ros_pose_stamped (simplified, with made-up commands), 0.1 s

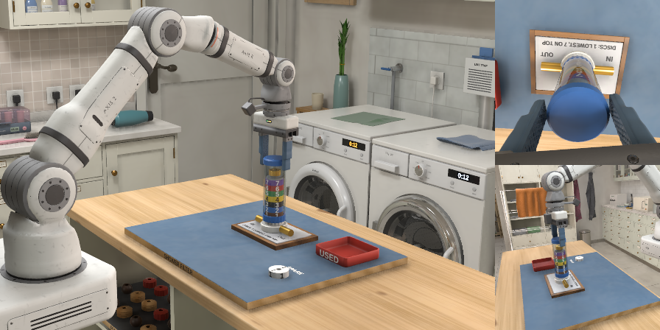R 700 -1 209, 0 0 -100, -1 100 0, 65. Camera -637 -1317 683, 66 70 -25, 73 -69 1
pose: {position: {x: 0.6998, y: -0.0006, z: 0.2086}, orientation: {x: 0.006, y: -1.000, z: -0.002, w: 0.002}}
gripper: {position: 0.0645}

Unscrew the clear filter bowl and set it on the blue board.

pose: {position: {x: 0.7001, y: -0.0005, z: 0.2082}, orientation: {x: -0.253, y: -0.967, z: 0.000, w: 0.003}}
